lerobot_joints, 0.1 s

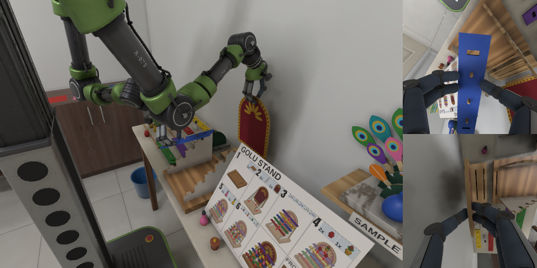R joints -17 23 98 -12 -77 -165, 647 -78 342, 9 0 -100, -100 0 -9, 1, tips 0 -8 144, 12 10 146, -12 10 146. L joints -67 -19 123 -44 -87 -72, 301 -63 233, 27 -40 -88, 81 58 -2, 32, tips 0 24 128, 12 -25 130, -12 -25 131. Torso joints 786. Base. Camera 68 -701 666, 40 76 -51, 88 -47 -1
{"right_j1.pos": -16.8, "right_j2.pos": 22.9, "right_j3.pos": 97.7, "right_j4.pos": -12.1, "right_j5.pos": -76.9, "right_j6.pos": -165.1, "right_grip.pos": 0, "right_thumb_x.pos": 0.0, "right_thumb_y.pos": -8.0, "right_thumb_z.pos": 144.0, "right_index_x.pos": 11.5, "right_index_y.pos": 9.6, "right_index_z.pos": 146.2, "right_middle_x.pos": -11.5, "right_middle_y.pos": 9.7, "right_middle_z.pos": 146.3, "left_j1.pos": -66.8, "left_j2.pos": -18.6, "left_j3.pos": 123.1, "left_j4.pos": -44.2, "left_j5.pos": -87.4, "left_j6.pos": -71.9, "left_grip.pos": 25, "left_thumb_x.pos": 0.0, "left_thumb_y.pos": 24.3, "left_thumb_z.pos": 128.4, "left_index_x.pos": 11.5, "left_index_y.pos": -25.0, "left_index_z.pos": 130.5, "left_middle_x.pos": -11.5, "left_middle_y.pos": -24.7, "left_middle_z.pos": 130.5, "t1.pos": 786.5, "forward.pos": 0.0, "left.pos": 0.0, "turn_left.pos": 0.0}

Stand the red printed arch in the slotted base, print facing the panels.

{"right_j1.pos": -18.2, "right_j2.pos": 22.0, "right_j3.pos": 107.4, "right_j4.pos": -12.6, "right_j5.pos": -87.8, "right_j6.pos": -165.5, "right_grip.pos": 0, "right_thumb_x.pos": 0.0, "right_thumb_y.pos": 6.5, "right_thumb_z.pos": 137.2, "right_index_x.pos": 11.5, "right_index_y.pos": -5.1, "right_index_z.pos": 139.5, "right_middle_x.pos": -11.5, "right_middle_y.pos": -4.9, "right_middle_z.pos": 139.6, "left_j1.pos": -66.9, "left_j2.pos": -18.6, "left_j3.pos": 123.2, "left_j4.pos": -44.3, "left_j5.pos": -87.5, "left_j6.pos": -71.8, "left_grip.pos": 14, "left_thumb_x.pos": 0.0, "left_thumb_y.pos": 17.5, "left_thumb_z.pos": 125.5, "left_index_x.pos": 11.5, "left_index_y.pos": -20.1, "left_index_z.pos": 129.0, "left_middle_x.pos": -11.5, "left_middle_y.pos": -19.7, "left_middle_z.pos": 128.3, "t1.pos": 786.5, "forward.pos": 0.0, "left.pos": -0.1, "turn_left.pos": 0.0}
